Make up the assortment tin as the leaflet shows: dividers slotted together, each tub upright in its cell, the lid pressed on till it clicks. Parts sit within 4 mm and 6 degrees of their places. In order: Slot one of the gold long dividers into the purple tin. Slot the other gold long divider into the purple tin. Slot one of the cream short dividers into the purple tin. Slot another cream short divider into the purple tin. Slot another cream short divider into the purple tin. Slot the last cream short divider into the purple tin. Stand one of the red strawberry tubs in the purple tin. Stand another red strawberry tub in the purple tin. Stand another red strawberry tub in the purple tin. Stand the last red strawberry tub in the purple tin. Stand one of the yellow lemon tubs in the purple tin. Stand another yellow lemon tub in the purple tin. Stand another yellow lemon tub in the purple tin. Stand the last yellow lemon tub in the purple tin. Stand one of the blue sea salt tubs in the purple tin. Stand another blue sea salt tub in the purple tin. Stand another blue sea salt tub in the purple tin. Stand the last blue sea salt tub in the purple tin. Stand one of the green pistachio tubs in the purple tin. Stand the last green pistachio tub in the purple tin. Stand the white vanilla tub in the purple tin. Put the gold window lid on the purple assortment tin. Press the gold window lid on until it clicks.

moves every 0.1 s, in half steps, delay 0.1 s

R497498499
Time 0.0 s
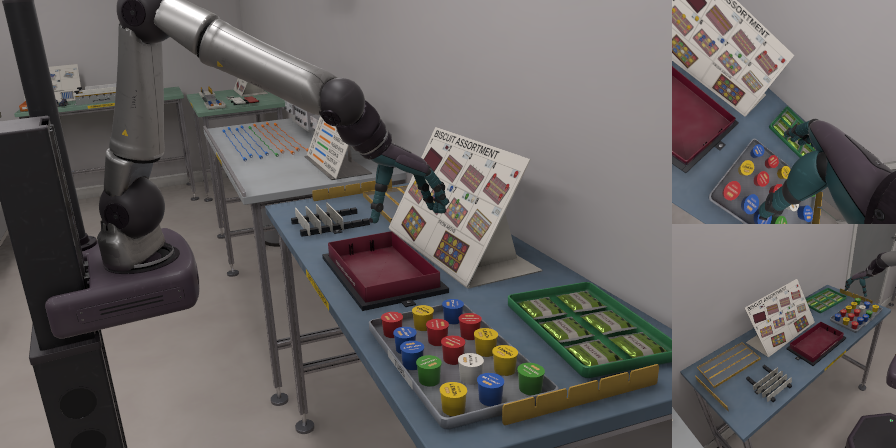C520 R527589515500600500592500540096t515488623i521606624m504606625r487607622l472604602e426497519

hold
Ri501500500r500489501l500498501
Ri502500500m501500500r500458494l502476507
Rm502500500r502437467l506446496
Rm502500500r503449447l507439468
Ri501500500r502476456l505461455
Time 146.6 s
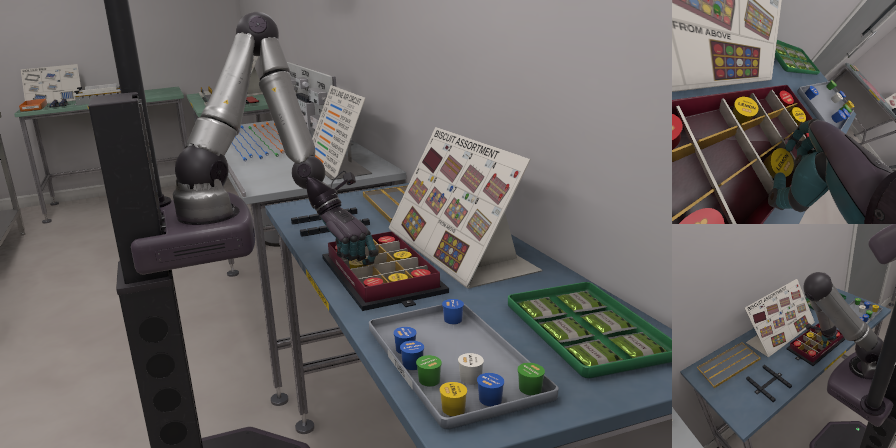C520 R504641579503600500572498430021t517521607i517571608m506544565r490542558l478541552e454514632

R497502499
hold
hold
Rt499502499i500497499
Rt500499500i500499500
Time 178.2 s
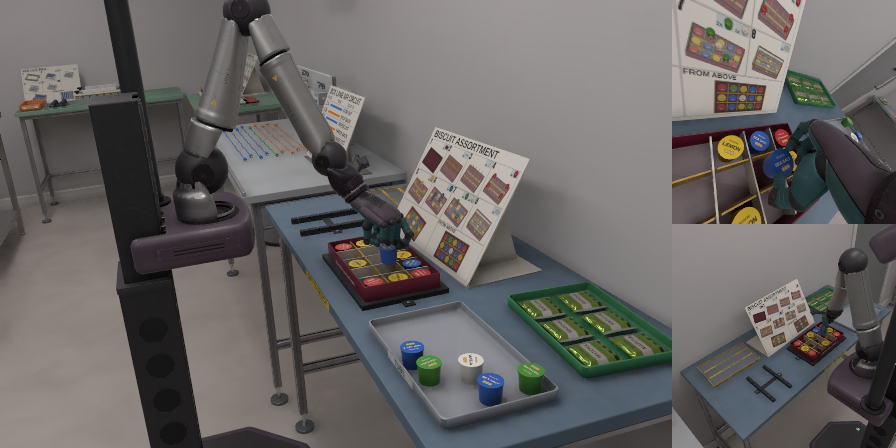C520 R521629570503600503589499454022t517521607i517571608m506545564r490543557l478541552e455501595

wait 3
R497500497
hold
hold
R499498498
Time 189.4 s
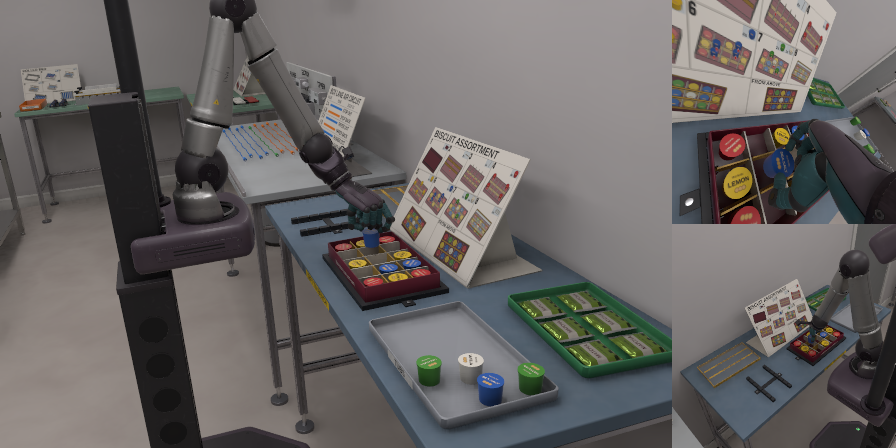C520 R513630596503600503589499454022t517521607i517571608m506545565r490542558l478541552e447499601

hold
hold
hold
R499500496
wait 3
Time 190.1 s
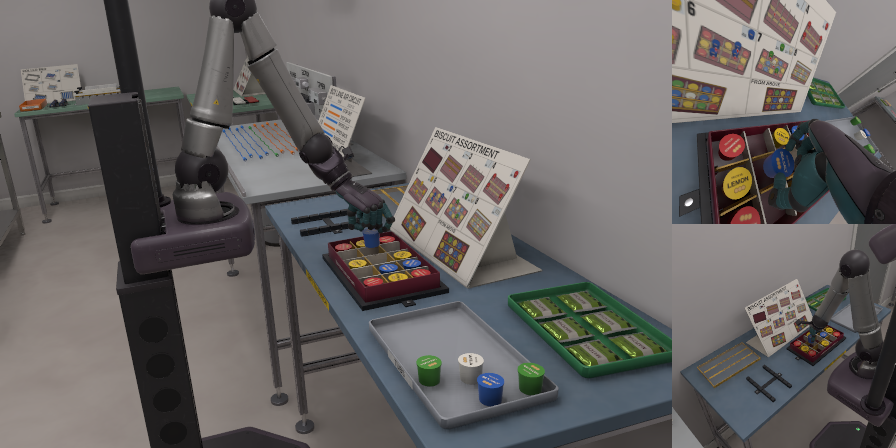C520 R513630596503600503589499455022t517521607i517571608m506545565r490542558l478541552e447499601

hold
R497508499499500503500
R496518501495500504500
R498532501
R498544501
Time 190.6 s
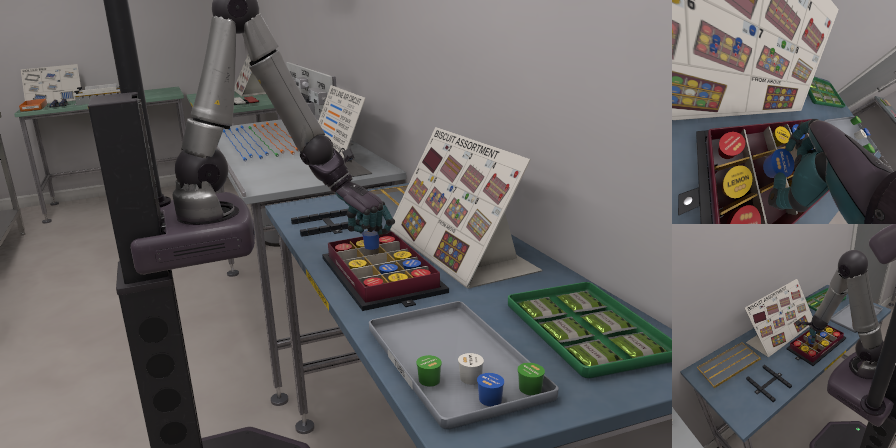C520 R512632596502600501589499455022t517521607i517571608m506545565r490542558l478541552e449500602

R497548499
R497548499
R497540499
R497530499
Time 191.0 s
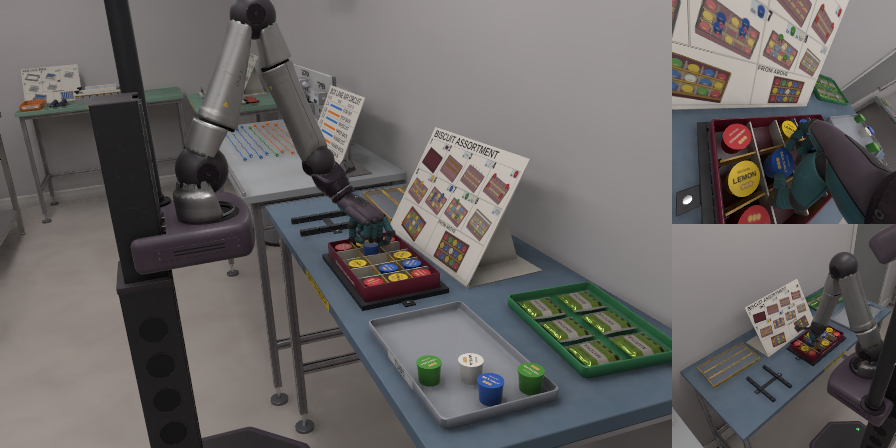C520 R512639596501600501589499454022t517521607i517571608m506545565r490542558l478541552e458505605

hold
R499508498
hold
hold
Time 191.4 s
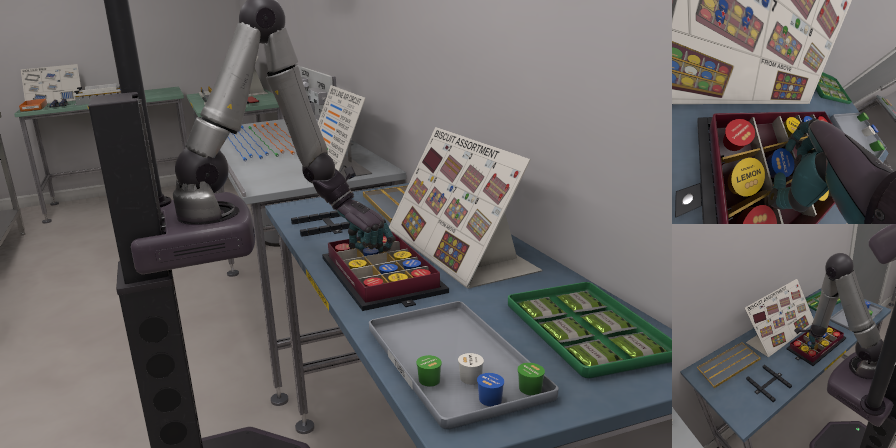C520 R512642596502600501589499455022t517521607i517571608m506545565r490542558l478541552e461506605

hold
R497498499
Rt500502499i500497499
Rt500499500i500499500
Rt500498500i500502500
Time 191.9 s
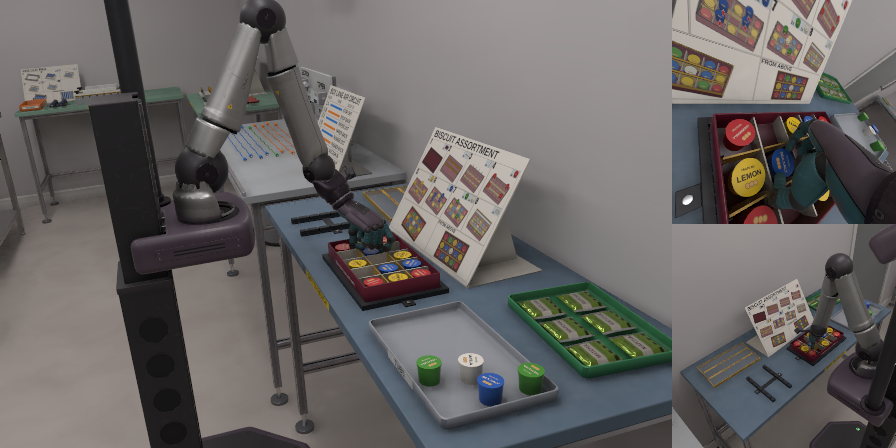C520 R512642596502600501589499455022t517521607i517571608m506545565r490542558l478541552e461506605

Rt498496500i500504500
Rt500497500i500505500m500500502r500500501l500500501
Rm500499504r500500502
R499492498m500499503l500500502
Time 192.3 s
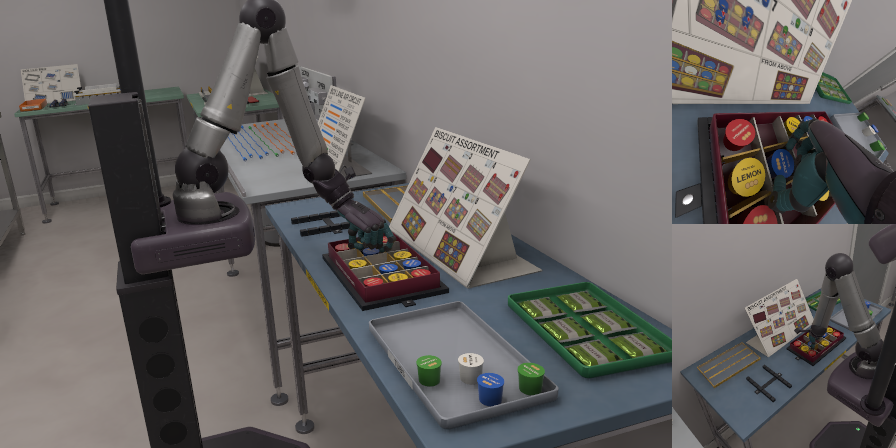C520 R512642596502600501589499455027t516518607i517575608m506545566r490542558l478541553e461506605

R499476498r500500502
R504458482m500500502r500500502l501499502
R511444452500502500500m500500504l501498503
R523446412t499500500m500500505r500500502l501499504
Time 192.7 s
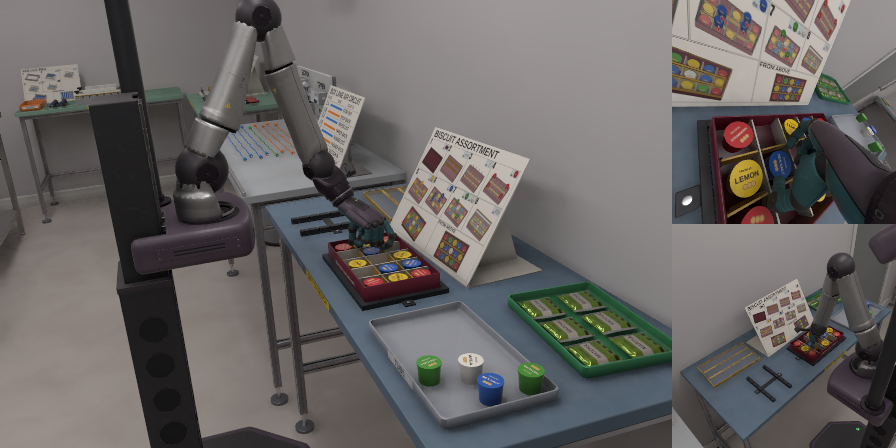C520 R513639596502600501589499455027t517517607i517576608m506544568r490542561l478541555e458504604

R533460379500504500500i499500500r500500502
R540478356500504500500m500500502r500500502l500500502
R544490342500506500500m500500501r500500502l500500502
R544496336500506500500m500500501
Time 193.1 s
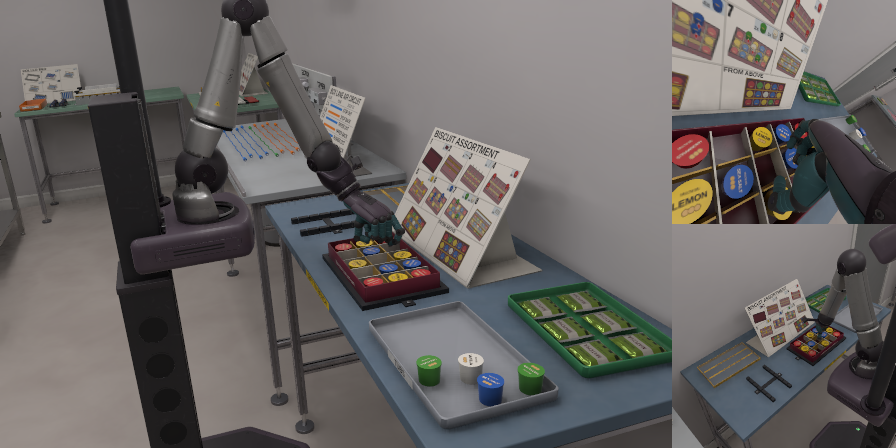C520 R518632577502600501588499453027t516518607i516576608m506544573r490542564l479539558e455501593

R545498333500506500500r500499501
R544498336498506501500r500499501
R544498336
R544498336500506500500r500499501
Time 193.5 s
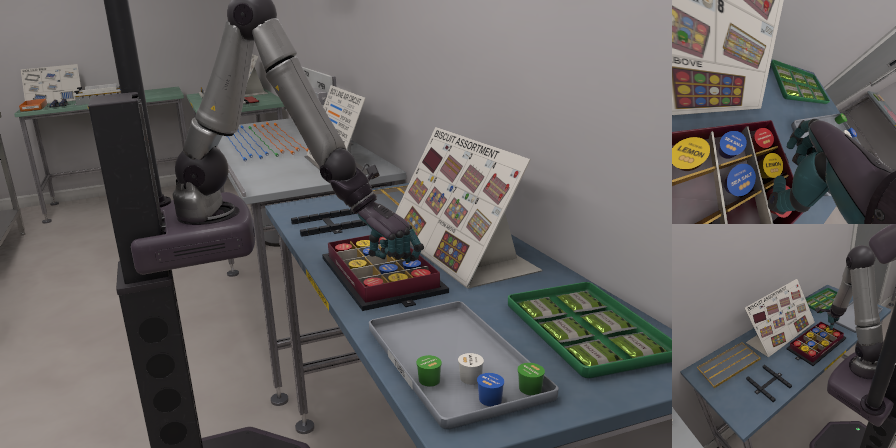C520 R525632555501600501587500450027t516518607i516576608m506544574r490541565l478539560e459503581

R546498335500506500500
R546498335
R544498336499504498500
R544498336499506498500
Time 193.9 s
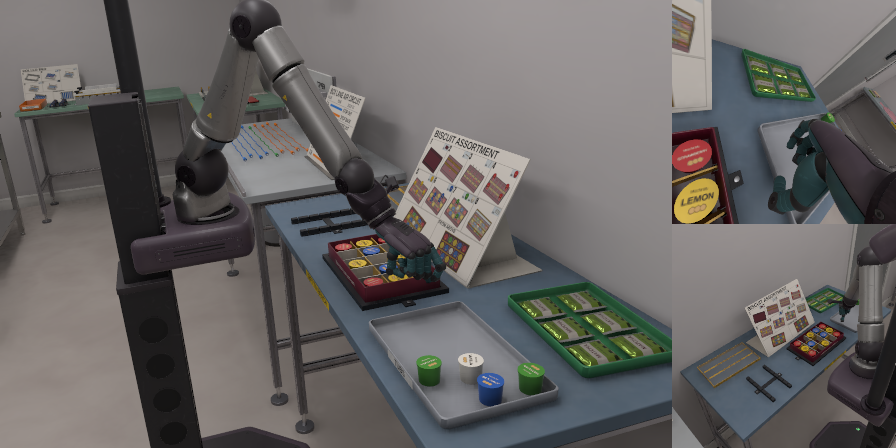C520 R534632526500600501585500448027t516518607i516576608m506544574r490540566l478539560e463510560

R544498336
R545498337498506501500e527558423
R545498337498506501500e531564429
R545498339e534572432
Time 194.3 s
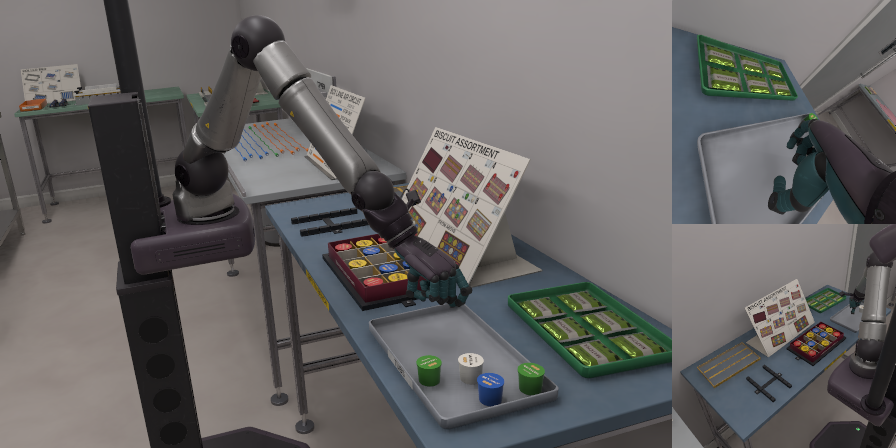C520 R541632499500600501584501446027t516518607i516576608m506544574r490540566l479539560e467519547

R544498340499506498500e534580430
R543500344
R540502349499506498500
R535508372
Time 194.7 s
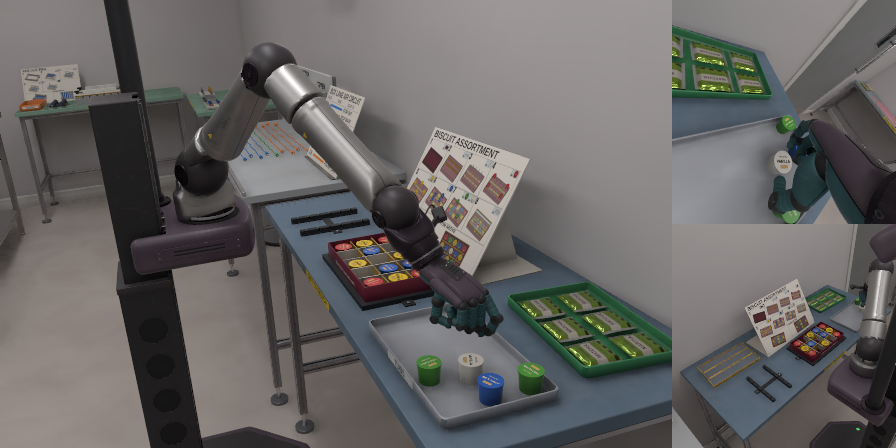C520 R549632474500600501582501443027t516518607i516576608m506544574r490540566l479539560e472532536

R525512403
R516512440497502499500
R507510470
R503508489
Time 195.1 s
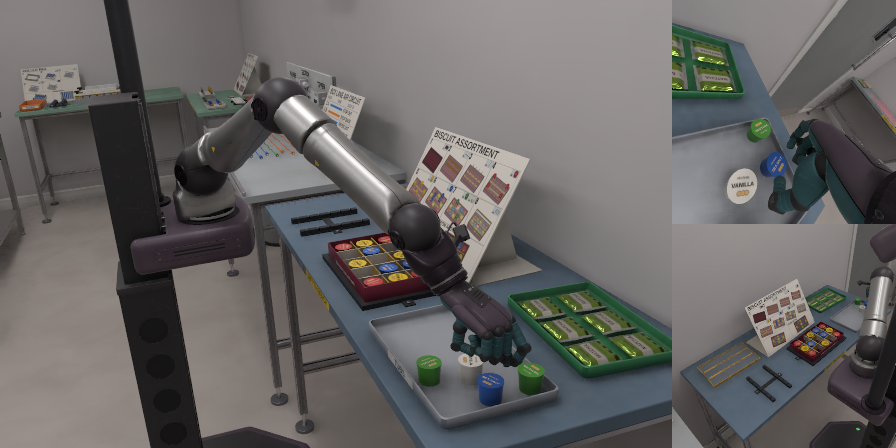C520 R553634459500600501581501442027t516518607i516576608m506544574r490540566l479539560e475543530

hold
hold
hold
hold
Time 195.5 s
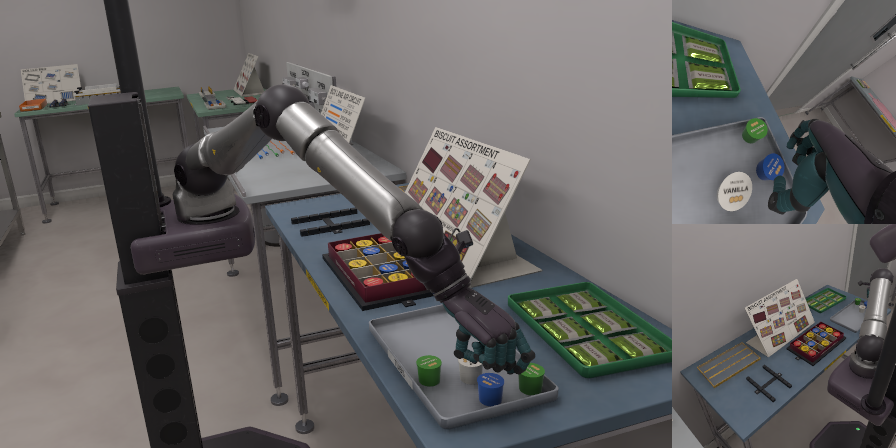C520 R554635458500600500581500442027t516518607i516576608m506544574r490540566l479539560e476544529

hold
hold
R497496503
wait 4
R497506503t500499500i500501500
R497514503
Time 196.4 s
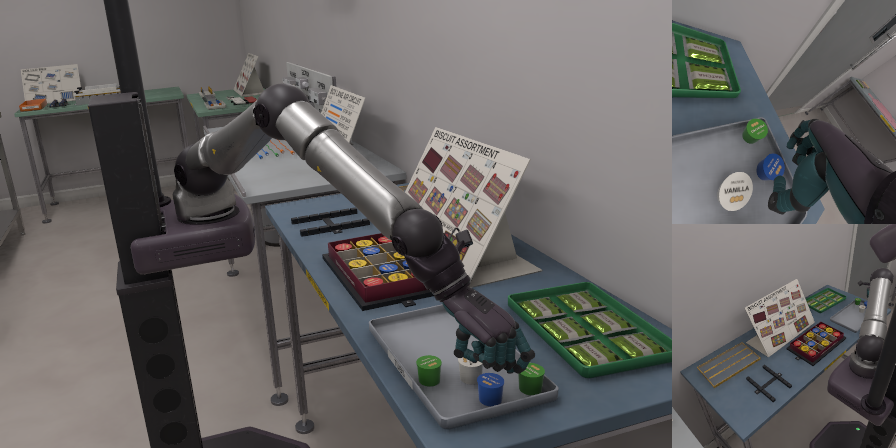C520 R554635458500600500581500442027t516518607i516576608m506544574r490540566l479539560e476544530

R495526504t500499500
R496534501i500501500
R496532501
R498524501
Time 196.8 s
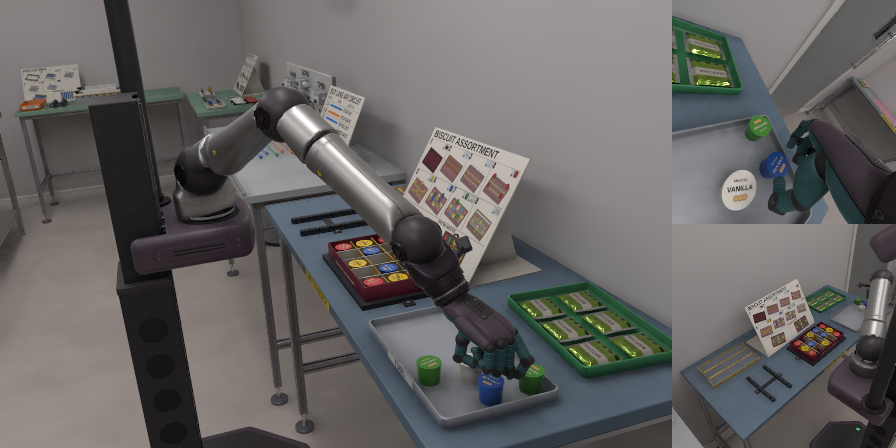C520 R553639458500600500581500442029t516517607i516577608m506544574r490540566l479539560e476546529

R498514501
hold
hold
hold
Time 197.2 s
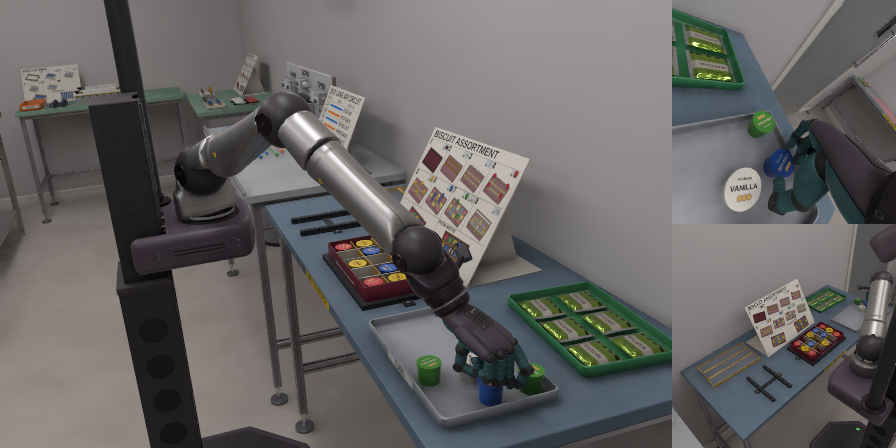C520 R553642458500600500581500442029t516517607i516578608m506544574r490540566l479539560e476547528

hold
Rt501505500i501495500
hold
Ri501495500
Rt500503500i500495500
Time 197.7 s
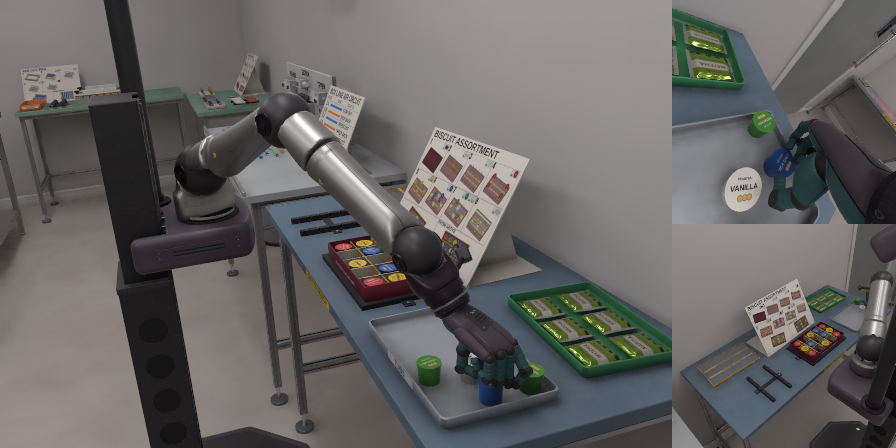C520 R553642458500600500581500442022t517521607i517573608m506544574r490540566l479539560e476547528

Ri500495500
Rt500498499i500499499
Rt500501499i501497499m500500498r500500498l500500498
Rt500503499m500500497r500500497l501500497
R497490503i500497499m500500497
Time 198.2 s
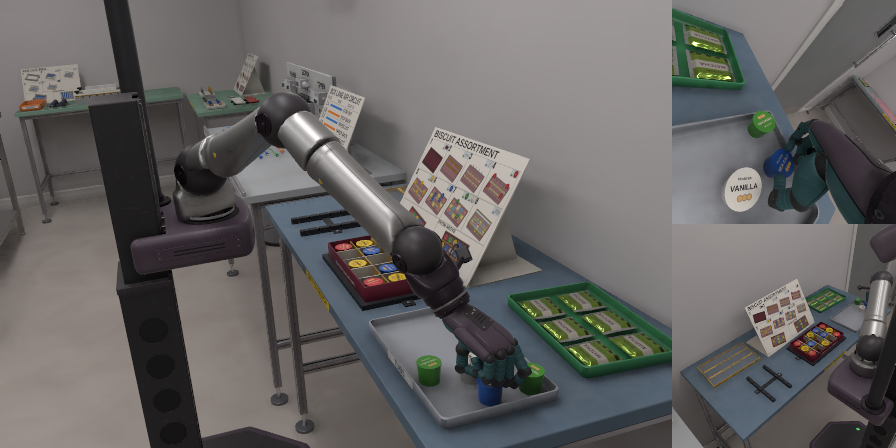C520 R553642458500600500581500442022t517520606i517571607m506544573r490540565l478539559e476547528

R497476503t500504499i500495499m500500497r500500497l501501497
R497452505m500500497r500500497
R495422510m500500497l500500498
R484414535m500500497r500500497l500500498
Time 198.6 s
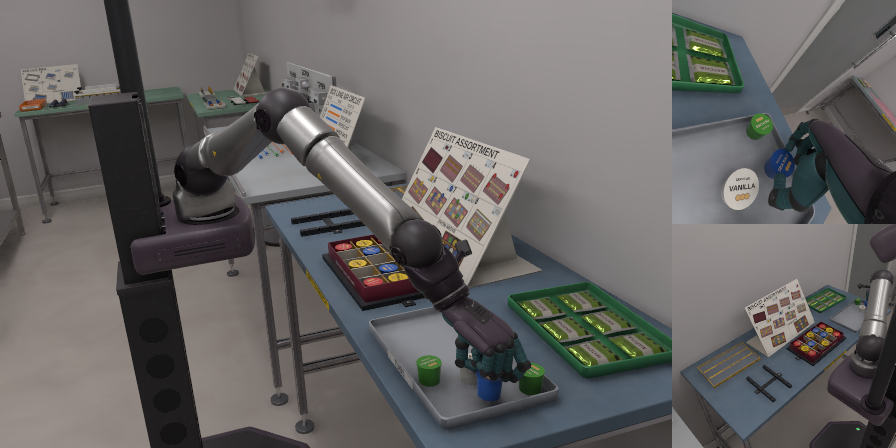C520 R553637459500600500581500442021t517521607i517571608m506544569r490540561l479540555e476543530

R468426570499502498500
R454450608500504500500m500500497r500501498l500501498
R445472632502504499500
R441486646502504499500
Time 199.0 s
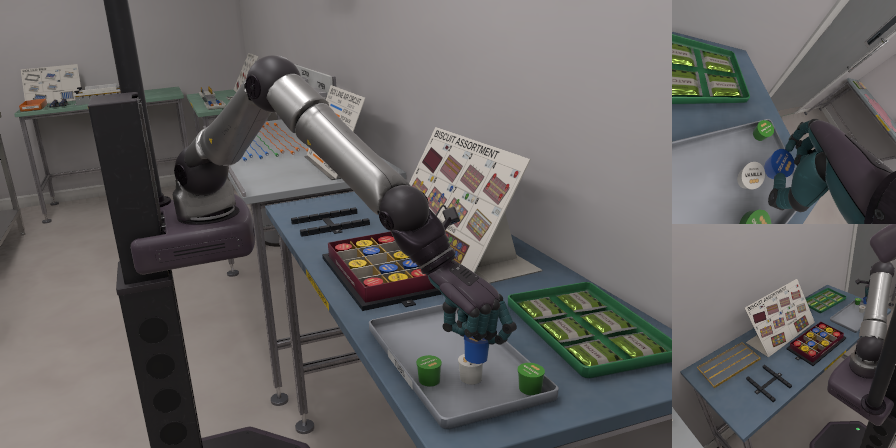C520 R548627472501600500580499441021t517521607i517571608m506544565r490541559l478541553e471527539

R436496650502504499500m500501499r500501499
R435498652502504499500
R436500654502504499500
R435498652502506499500
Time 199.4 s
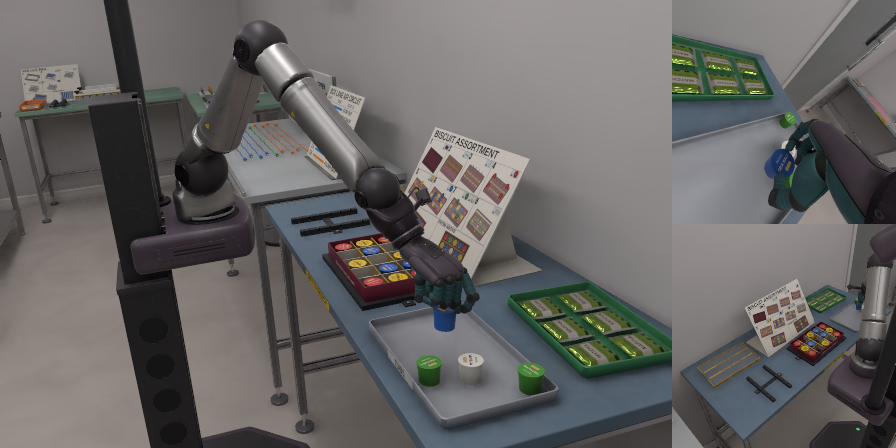C520 R538627496502600500579499439022t517521607i517571608m506545564r490541558l478541553e465514552

R435498652
R435498652502506499500
R437500652
R437500652502504499500
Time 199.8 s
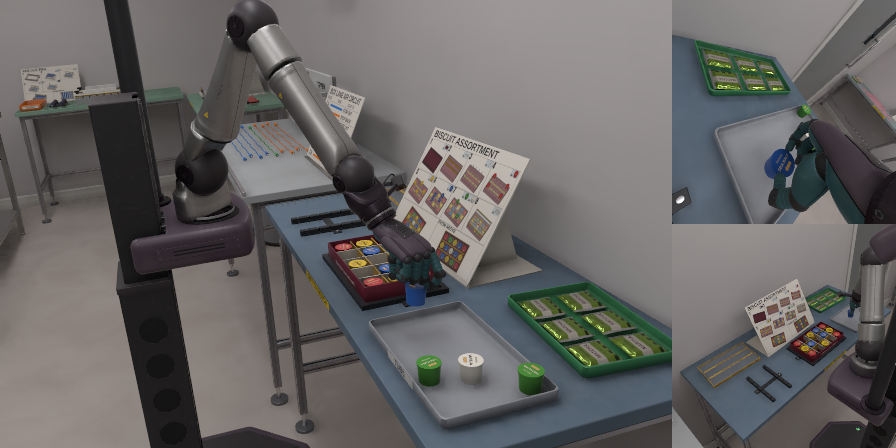C520 R528626520503600501577499436022t517521607i517571608m506545564r490541558l478541553e461506567

R437500652502504499500
R436498650502504499500
R437498647500506500500e460480625
R439498647e451484618
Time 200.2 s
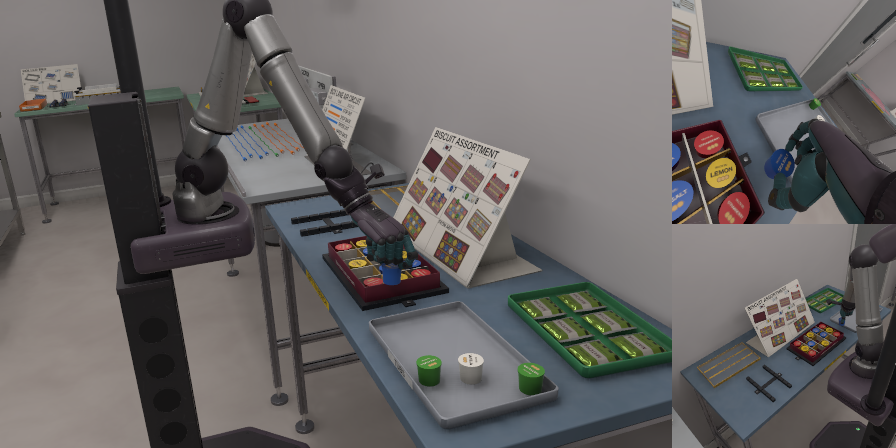C520 R520626541503600501576498435022t517521607i517571608m506545564r490541558l478541553e457502581

R437500647502504499500e441486600
R438500649502504499500e432486580
R438502649502504499500e429486558
R437504645503506501500
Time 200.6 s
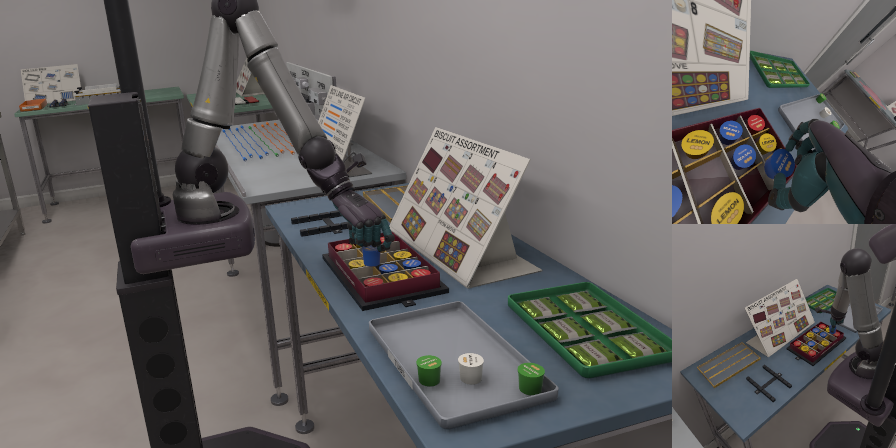C520 R510626568505600501574497433022t517521607i517571608m506545564r490541558l478541553e445499600

R437506639
R444510622503504501500
R457512592
R473514559
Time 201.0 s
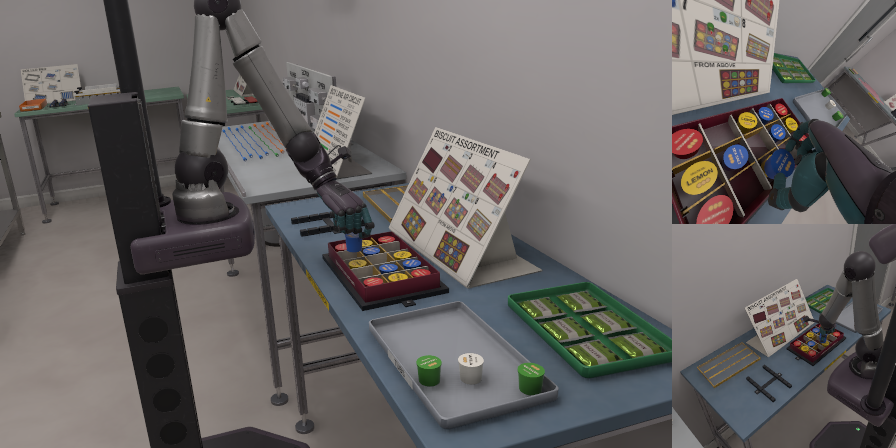C520 R501627588504600502572498431022t517521607i517571608m506545564r490541558l478541553e438497603

R487512530
R494510513
hold
R499504498
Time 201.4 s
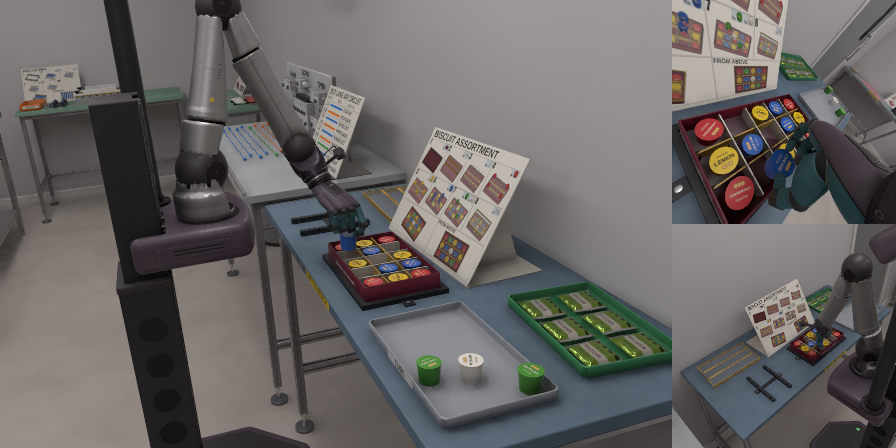C520 R499629592504600502572498431022t517521607i517571608m506545564r490541558l478541553e438498606

R499502498
hold
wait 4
R501500496
hold
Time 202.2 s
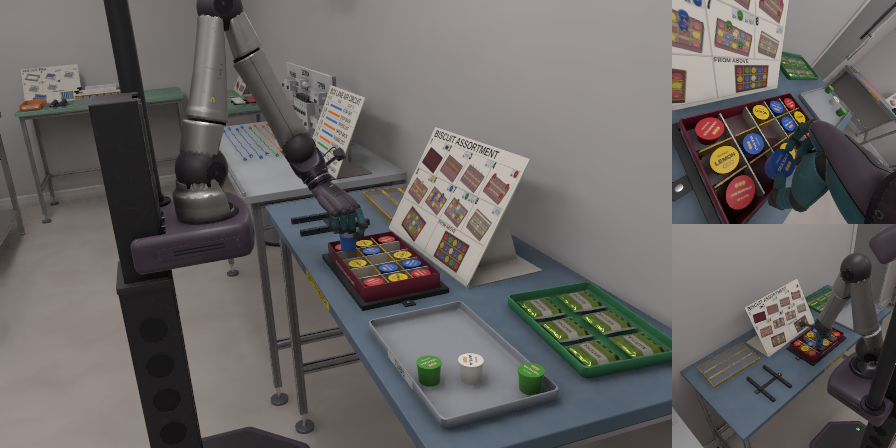C520 R499629592504600502572499431022t517521607i517571608m506545564r490541558l478541553e439498606

R501500496500502500500
hold
hold
Ri501494498r500501499
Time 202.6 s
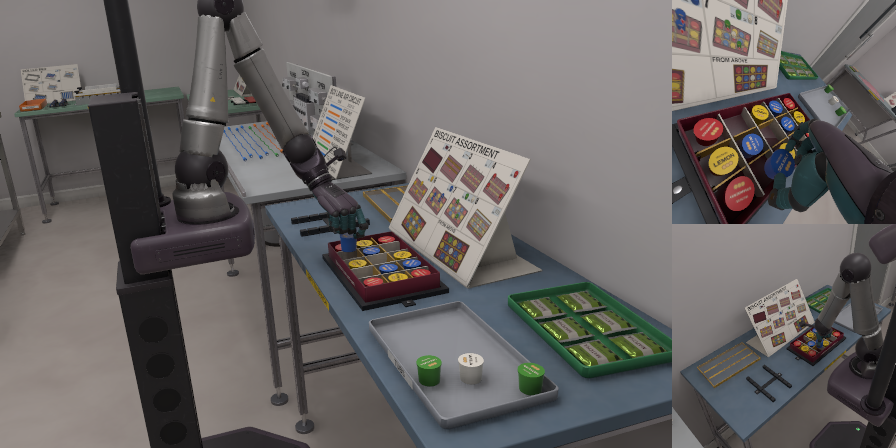C520 R499630592504600502572499430022t517521607i517571608m506545564r490542558l478541553e439498606

R499500498
R500508500503500495500
R500518500508500491500
R498532501
R498542501
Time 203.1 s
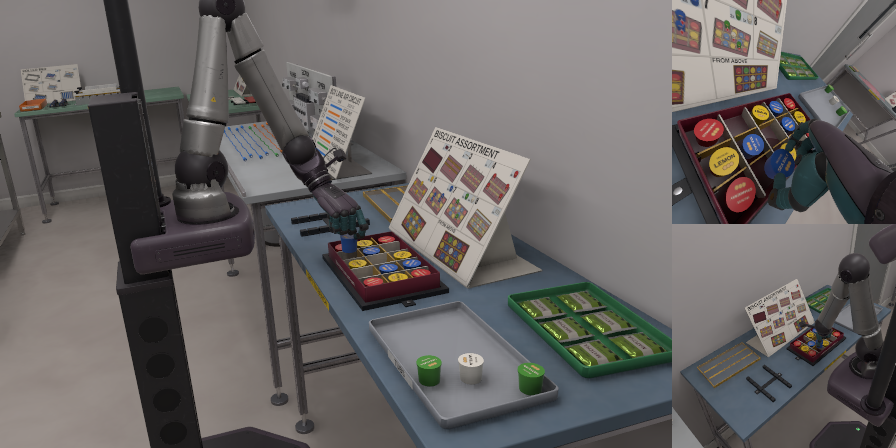C520 R500631592506600503572498430022t517521607i517571608m506545564r490542557l478541553e440499608

R496548501
R497548499502500499500
R497540499
R499530498
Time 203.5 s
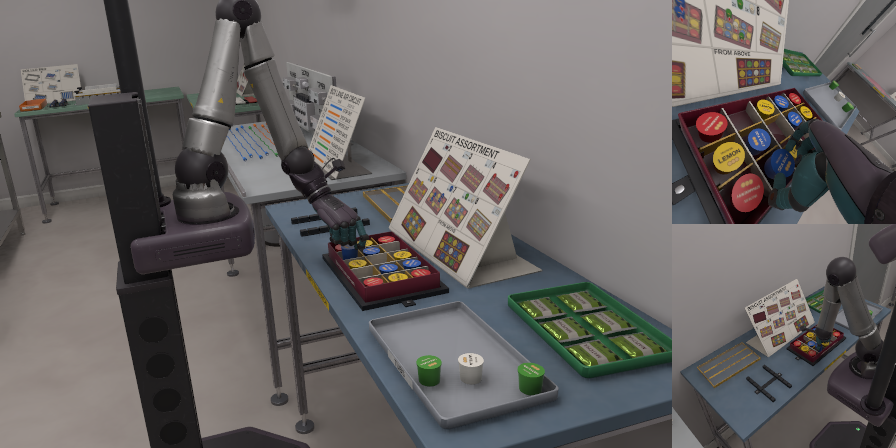C520 R499638592508600505571498430022t517521607i517571608m506545564r490542557l478541553e448503615

hold
R499508498
hold
hold
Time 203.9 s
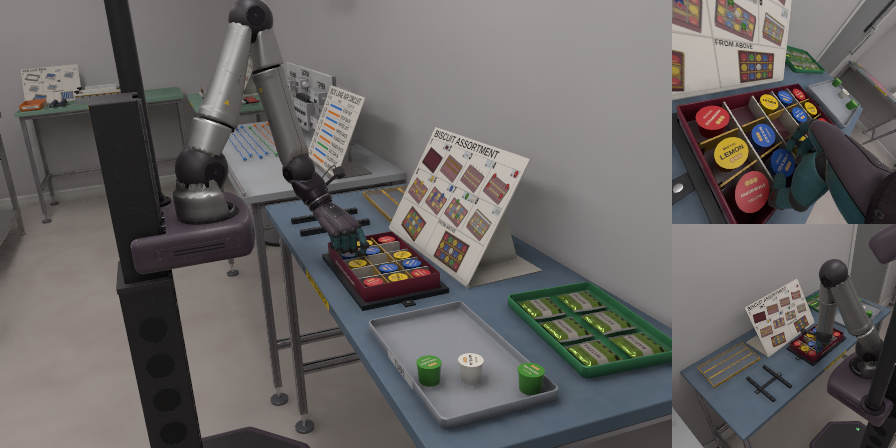C520 R500641592508600506571498430022t517521607i517571608m506545564r490542557l478541553e453506617

hold
Rt499503499i501495498
Rt499501499i500498499
Rt500499500i500501500
Rt499497500i499503500
Rt498495500i499505500
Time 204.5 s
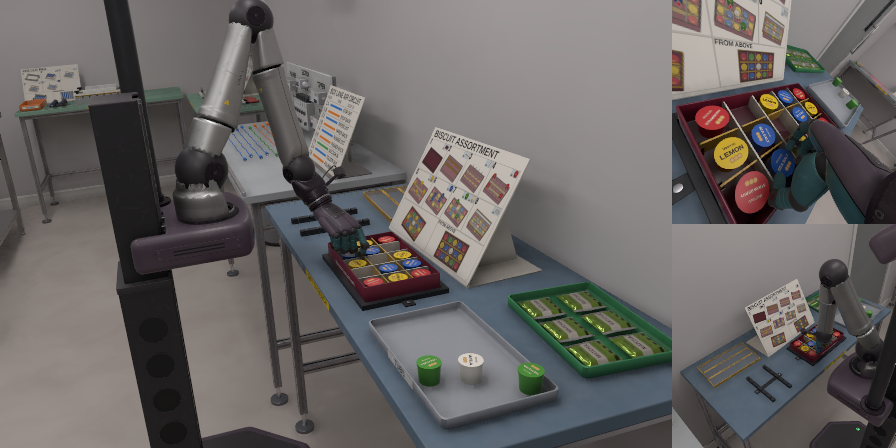C520 R500641592508600506571499430022t517521607i517571608m506545564r490542557l478541553e453506617

hold
Ri500502500
Rt500498500
R496498499
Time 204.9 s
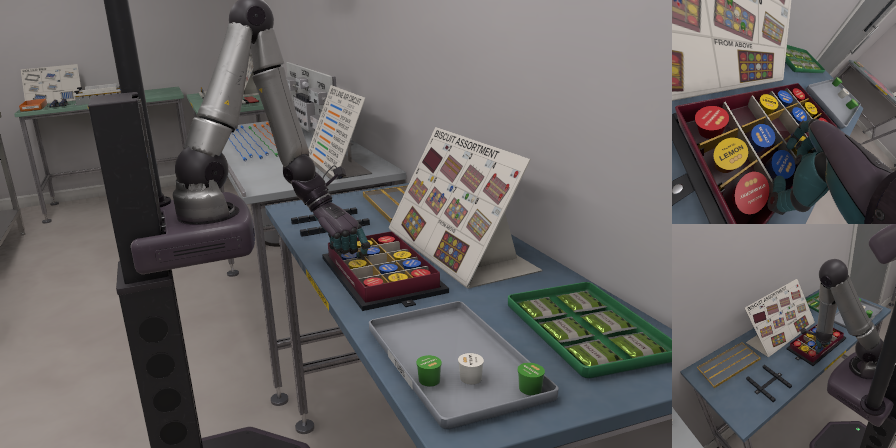C520 R500641592508600506571499430028t516517607i516576608m506545564r490542557l478541553e453506617

R496488499
R499472496t500498500
R506454473
R513442443t500501500i500501500m500499504r500499502l500499502
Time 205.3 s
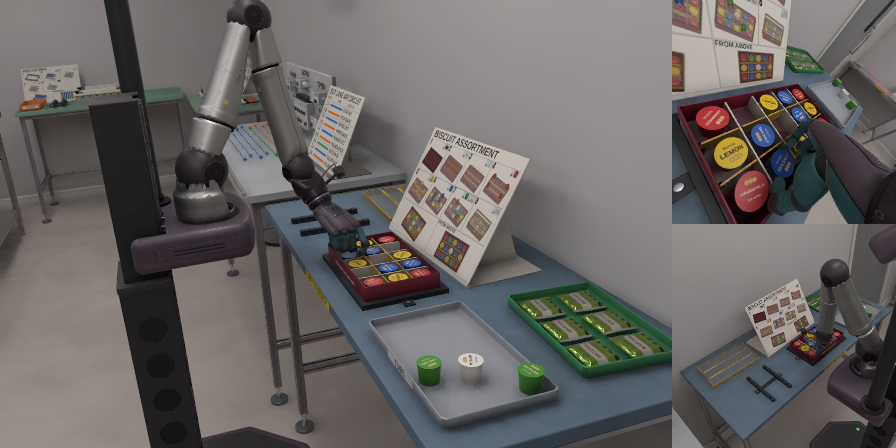C520 R499639592508600506571499430029t516516607i516576608m506545564r490542557l478541553e449504615

R523450406498500501500t500502500m500500506r500497504l500499504
R533466377m500500506r500498506l500499503
R539482356497500503500i500500499m500500506
R539492346m500499504r500501503l500500502
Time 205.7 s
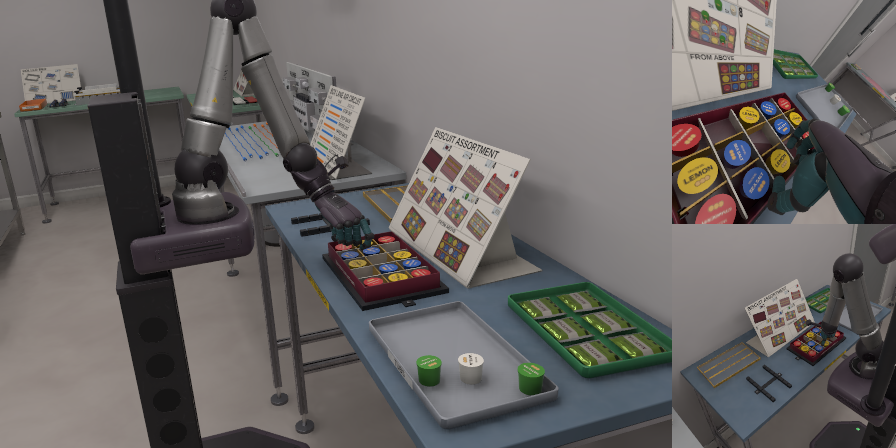C520 R504632578507600505572498430028t516517607i516576608m506544570r490540562l478540556e448500604

R538496342497500503500r500500502
R537498340497498503500m500500501r500500502
R538500342r500500502l501500502
R539500339497500503500
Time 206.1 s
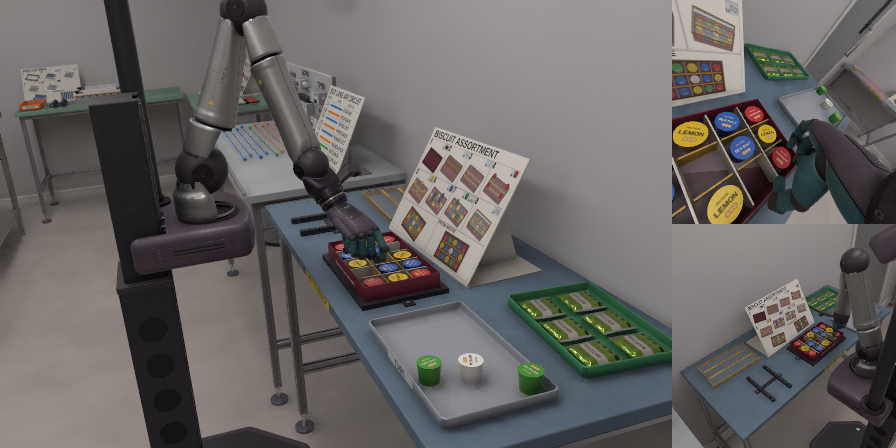C520 R510631554505600504572499431027t516517607i516576607m506544574r490540565l478540558e456501588

R537500340
R539498339497500503500
R537498340
R538498342
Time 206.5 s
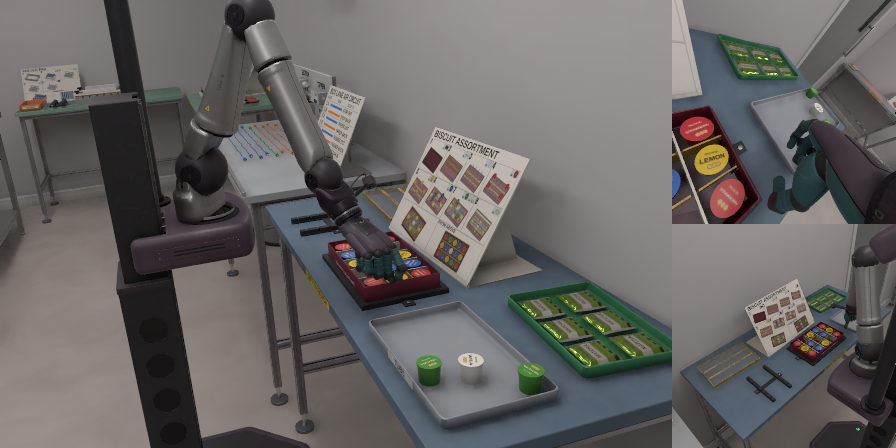C520 R517632529503600503572500431027t516517607i516576607m506544574r490540566l479540559e459505570

R538498342496500501500
R538498342
R539498344496500501500
R537500346497500503500
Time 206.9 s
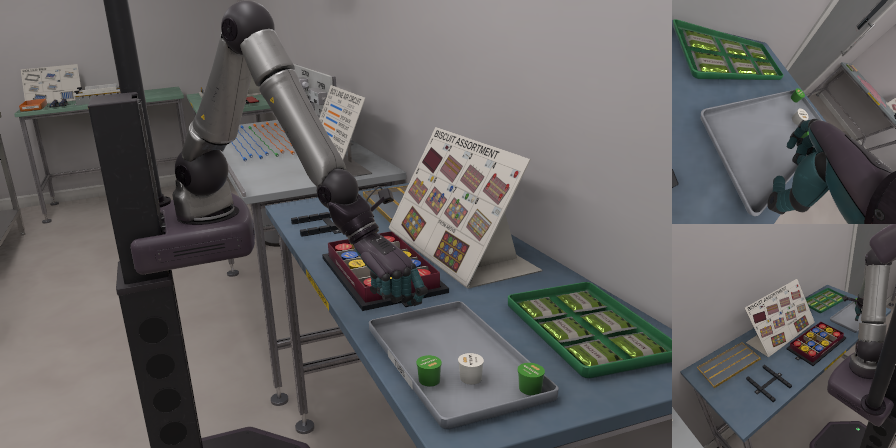C520 R524632504502600502573500431027t516517607i516576607m506544574r490540566l479540559e460511553

R537502353
R534506362
R527510390498500501500
R516514423
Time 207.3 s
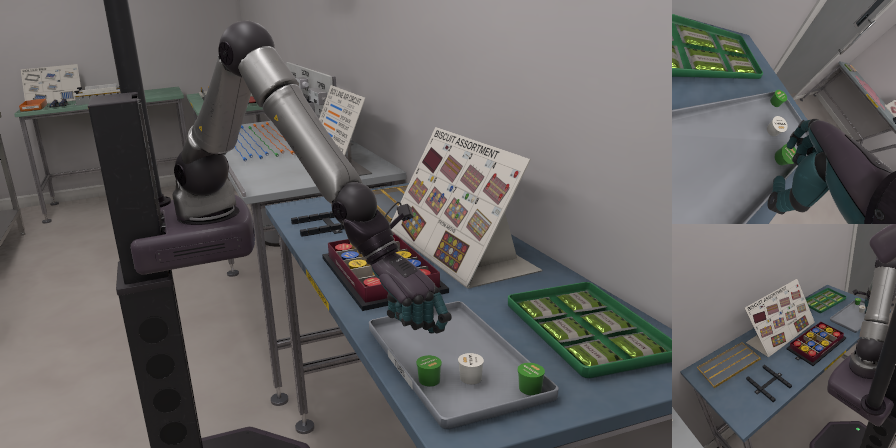C520 R529632483500600501573501431027t516517607i516576607m506544574r490540566l479540559e461518541

R509514457
R503512482
hold
R500502500
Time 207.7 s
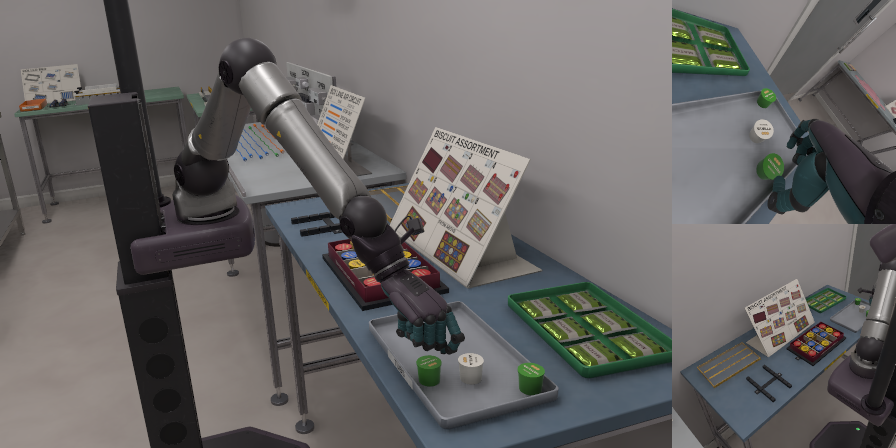C520 R532635473500600500573500431027t516517607i516576607m506544574r490540566l479540559e462524535

hold
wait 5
R497498503
hold
hold
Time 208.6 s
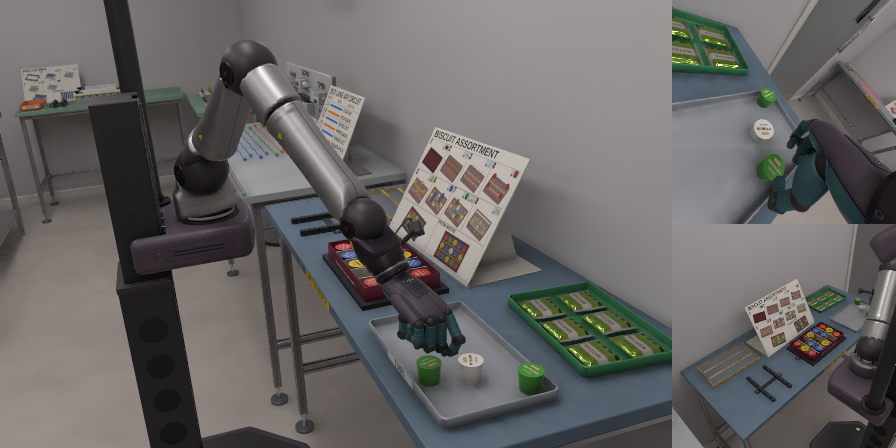C520 R532635473500600500573500431027t516517607i516576607m506544574r490540566l479540559e462524535

hold
R497504503t500499500i500501500
R497514503
R497526503
